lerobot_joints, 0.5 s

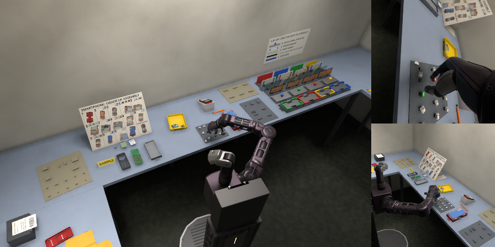R joints 112 51 -102 106 93 -60 -3, 521 -142 879, 15 -21 -97, 57 81 -9, 10, tips 12 23 105, 13 56 106, 5 37 62, -8 34 56, -18 33 50. Torso joints 460. Base. Camera -626 445 2276, 66 -22 -72, -31 -95 1
{"j1.pos": 112.3, "j2.pos": 50.7, "j3.pos": -101.6, "j4.pos": 105.9, "j5.pos": 92.6, "j6.pos": -59.9, "j7.pos": -3.0, "grip.pos": 13, "thumb_x.pos": 12.3, "thumb_y.pos": 23.0, "thumb_z.pos": 104.6, "index_x.pos": 12.6, "index_y.pos": 55.7, "index_z.pos": 105.6, "middle_x.pos": 5.1, "middle_y.pos": 36.5, "middle_z.pos": 62.1, "ring_x.pos": -8.0, "ring_y.pos": 34.0, "ring_z.pos": 55.6, "little_x.pos": -18.2, "little_y.pos": 33.0, "little_z.pos": 50.1, "t1.pos": 459.9, "forward.pos": 0.0, "left.pos": 0.0, "turn_left.pos": 0.0}

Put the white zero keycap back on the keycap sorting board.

{"j1.pos": 116.9, "j2.pos": 42.6, "j3.pos": -106.5, "j4.pos": 112.7, "j5.pos": 75.3, "j6.pos": -69.1, "j7.pos": 32.5, "grip.pos": 13, "thumb_x.pos": 12.6, "thumb_y.pos": 23.5, "thumb_z.pos": 104.6, "index_x.pos": 12.5, "index_y.pos": 55.8, "index_z.pos": 105.6, "middle_x.pos": 5.2, "middle_y.pos": 36.6, "middle_z.pos": 61.8, "ring_x.pos": -8.0, "ring_y.pos": 34.2, "ring_z.pos": 55.3, "little_x.pos": -18.2, "little_y.pos": 33.0, "little_z.pos": 50.2, "t1.pos": 459.6, "forward.pos": 0.0, "left.pos": 0.0, "turn_left.pos": 0.0}
